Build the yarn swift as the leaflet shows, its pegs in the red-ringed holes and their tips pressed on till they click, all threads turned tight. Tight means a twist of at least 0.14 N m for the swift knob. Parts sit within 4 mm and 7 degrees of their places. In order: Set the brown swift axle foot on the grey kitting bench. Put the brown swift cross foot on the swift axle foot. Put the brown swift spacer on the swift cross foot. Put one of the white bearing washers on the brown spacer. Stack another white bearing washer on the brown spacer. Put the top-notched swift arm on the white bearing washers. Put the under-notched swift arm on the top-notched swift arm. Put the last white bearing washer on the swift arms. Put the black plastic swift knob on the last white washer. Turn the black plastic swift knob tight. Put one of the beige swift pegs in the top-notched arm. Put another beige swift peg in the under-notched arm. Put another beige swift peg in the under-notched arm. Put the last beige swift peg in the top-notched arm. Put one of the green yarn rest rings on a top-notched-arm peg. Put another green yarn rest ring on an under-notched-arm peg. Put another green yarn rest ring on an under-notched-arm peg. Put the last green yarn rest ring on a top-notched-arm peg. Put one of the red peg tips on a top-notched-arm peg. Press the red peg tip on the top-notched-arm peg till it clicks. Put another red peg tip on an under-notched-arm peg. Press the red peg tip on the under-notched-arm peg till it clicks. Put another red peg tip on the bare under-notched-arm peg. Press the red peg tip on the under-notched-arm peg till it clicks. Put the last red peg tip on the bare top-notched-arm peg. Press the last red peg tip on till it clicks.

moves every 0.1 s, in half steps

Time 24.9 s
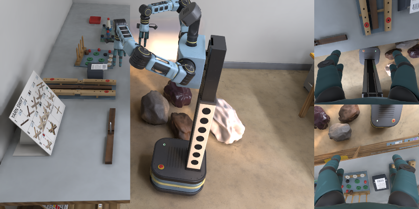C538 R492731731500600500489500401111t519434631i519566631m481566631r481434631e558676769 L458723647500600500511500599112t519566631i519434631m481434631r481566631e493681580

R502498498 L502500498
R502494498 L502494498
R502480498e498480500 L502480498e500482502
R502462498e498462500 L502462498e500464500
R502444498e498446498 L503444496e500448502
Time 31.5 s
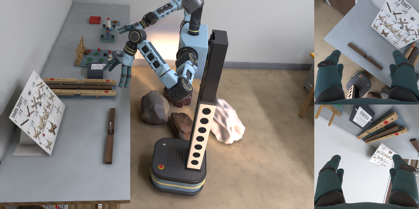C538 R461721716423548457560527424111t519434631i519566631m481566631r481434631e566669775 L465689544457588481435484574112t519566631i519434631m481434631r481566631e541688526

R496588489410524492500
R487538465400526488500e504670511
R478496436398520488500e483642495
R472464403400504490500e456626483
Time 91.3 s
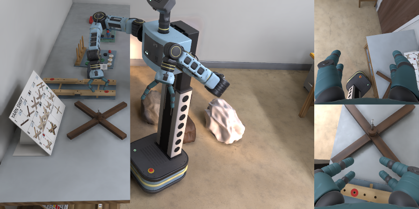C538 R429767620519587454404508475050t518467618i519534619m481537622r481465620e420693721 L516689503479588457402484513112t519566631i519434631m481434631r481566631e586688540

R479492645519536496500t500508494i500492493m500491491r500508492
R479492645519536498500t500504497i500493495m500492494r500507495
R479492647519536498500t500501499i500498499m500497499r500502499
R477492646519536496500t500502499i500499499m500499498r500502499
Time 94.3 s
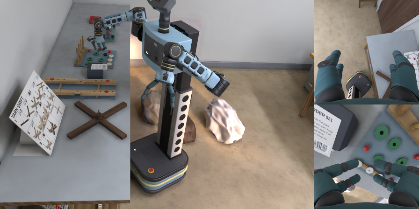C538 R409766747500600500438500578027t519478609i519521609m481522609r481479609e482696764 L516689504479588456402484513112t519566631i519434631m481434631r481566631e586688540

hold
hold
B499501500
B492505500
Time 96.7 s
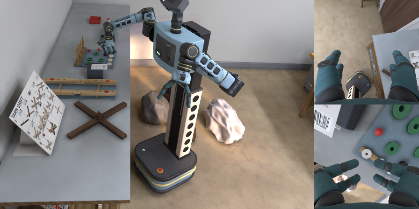C538 R426775748500600500438500578027t519478609i519521609m481522609r481479609e497696766 L534689505479588456402484513112t519566631i519434631m481434631r481566631e604688541

R502586502e474512497
R504568503e482514496
R504540501e488508498
hold
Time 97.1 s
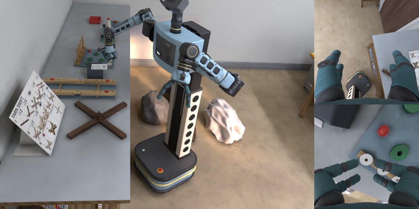C538 R426785749500600500438500578027t519478609i519521609m481522609r481479609e494698765 L534689505479588456402484513112t519566631i519434631m481434631r481566631e604688541

R502506500
hold
hold
hold
R502516500
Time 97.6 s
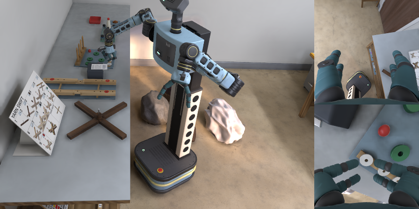C538 R427786749500600500438500578027t519478609i519521609m481522609r481479609e494698765 L534689505479588456402484513112t519566631i519434631m481434631r481566631e604688541

R502532500
R500544500
R500544498
R500538500
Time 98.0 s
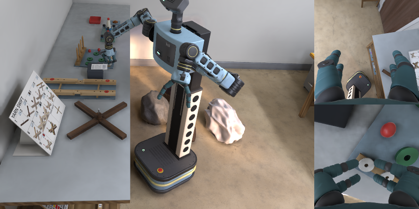C538 R426793748500600500438500578027t519478609i519521609m481522609r481479609e490699765 L534689505479588456402484513112t519566631i519434631m481434631r481566631e604688541

R502528500
R502518500
R502508500
hold
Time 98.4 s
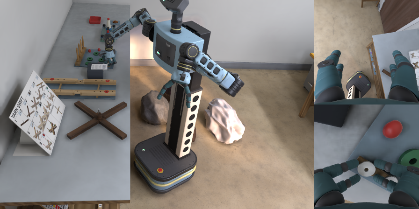C538 R426796748500600500438500578027t519478609i519521609m481522609r481479609e488699764 L534689505479588456402484513112t519566631i519434631m481434631r481566631e604688541

Rt500505500i500495500m500495500r500505500
hold
hold
Rt500505500i500495500m500495500r500505500
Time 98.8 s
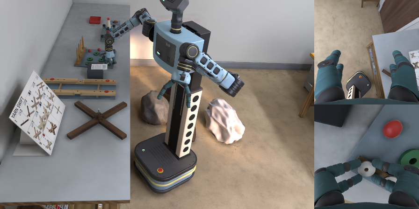C538 R427796749500600500438500578017t519483609i519517609m481517609r481483609e488699764 L534689505479588456402484513112t519566631i519434631m481434631r481566631e604688541

Rt500505500i500495500m500495500r500505500
Rt500505500m500495500r500505500
Ri500501500m500498500r500499500
Rt500501499i500497498m500497498r500503498
Rt500503497i500494496m500495496r500505496
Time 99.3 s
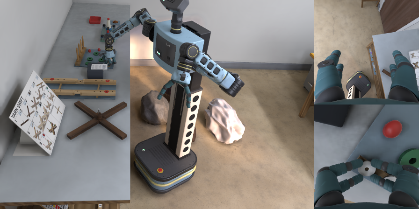C538 R427796749500600500438500578013t519486610i519515609m481515610r481485609e488699764 L534689505479588456402484513112t519566631i519434631m481434631r481566631e604688541

hold
hold
Ri500495497
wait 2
R502488500e510502502
R502474500e516500503
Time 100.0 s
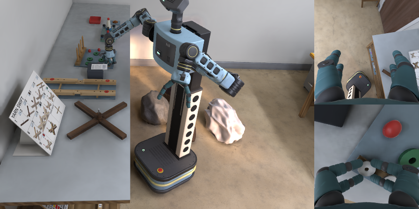C538 R427795749500600500438500578013t519486609i519515609m481515609r481485609e489699765 L534689505479588456402484513112t519566631i519434631m481434631r481566631e604688541

R500452498498500500500e522496504
R501434494e529492506
R502414478500502500500e532494504
R504402458500506500500
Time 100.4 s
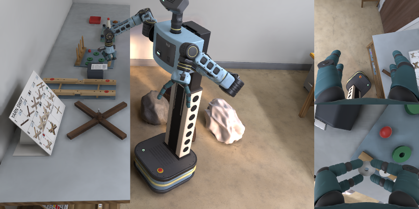C538 R427784746500600500438500578013t519486609i519515609m481515609r481485609e493698765 L534689505479588456402484513112t519566631i519434631m481434631r481566631e604688541

R506406428500510500500
R508422400500514498500
R510446376500518498500e464502495
R511468362500520498500
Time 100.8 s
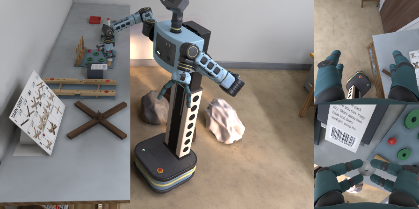C538 R428772730500600500445500583013t519486609i519515609m481515609r481485609e493696765 L534689505479588456402484513112t519566631i519434631m481434631r481566631e604687541

R512482356498520500500
R511488353498520500500
R513490354498520500500
R513492354498520500500
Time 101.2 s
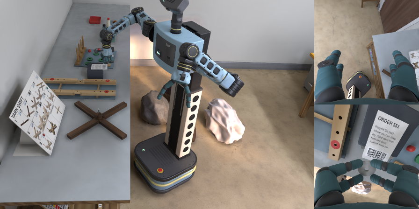C538 R429769706500600501455499589013t519486609i519515609m481515609r481485609e480696762 L534689505479588456402484513112t519566631i519434631m481434631r481566631e604688541

R513492354498520500500
R513492354498520500500
R515492354498520500500
R515492354498520500500e384484406
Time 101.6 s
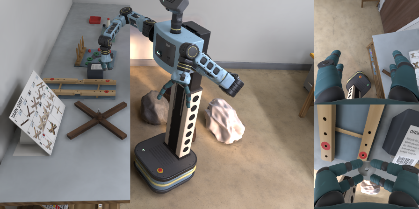C538 R431768681500600501465499594013t519486609i519515609m481515609r481485609e460694752 L534689505479588456402484513112t519566631i519434631m481434631r481566631e604688541

R513492354498522500500e390480388
R513490354498522500500e402478379
R513490354498522502500e414478369
R513490354498520502500
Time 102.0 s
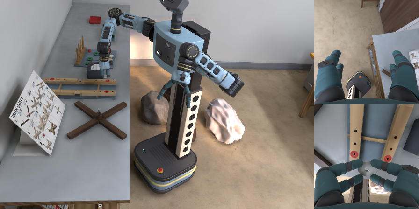C538 R432767657500600501477499597013t519486609i519515609m481515609r481485609e443691733 L534689505480588456402484513112t519566631i519434631m481434631r481566631e604688541

R513490354498520502500
R511490353498520502500
R513490354498520500500m500494496r500505498
R513490352498520500500
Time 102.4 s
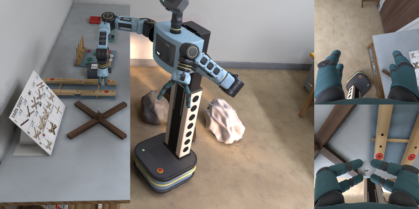C538 R434766633500600501488499599013t519486609i519515609m481515609r481485609e434690709 L534689505479588456402484513112t519566631i519434631m481434631r481566631e604688541

R513492354498520500500e494502354
R513492354496520501500e506502354
R513490354496520501500
R513492354496520501500
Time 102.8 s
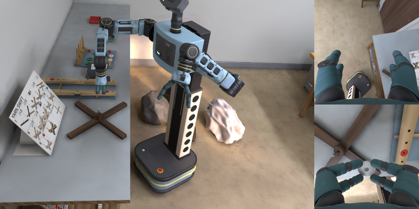C538 R436764609501600501500499600013t519486609i519515609m481515609r481485609e434690686 L534689505479588456402484513112t519566631i519434631m481434631r481566631e604687541

R512494358498520502500
R510502367498520502500
R508520400498516502500
R504536438
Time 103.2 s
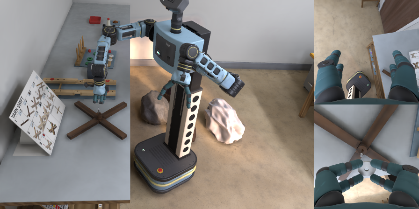C538 R437766588501600501510499599013t519486609i519515609m481515609r481485609e442693664 L534689505479588457402484513112t519566631i519434631m481434631r481566631e604687542

R502532470
hold
R498506500
hold
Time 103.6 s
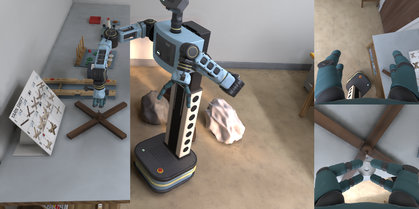C538 R437769586500600500511500599013t519486609i519515609m481515609r481485609e444696660 L534689505479588456402484513112t519566631i519434631m481434631r481566631e604687541

hold
hold
R487508506
R476516507500500498500
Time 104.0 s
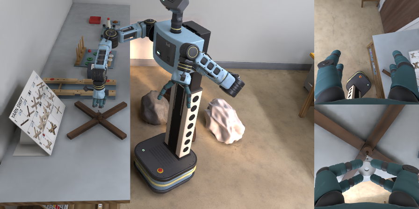C538 R436770586500600500511500599013t519486609i519515609m481515609r481485609e444696660 L534689505479588457402484513112t519566631i519434631m481434631r481566631e604687542

R476522507
R487524506
R495522503
R499522504
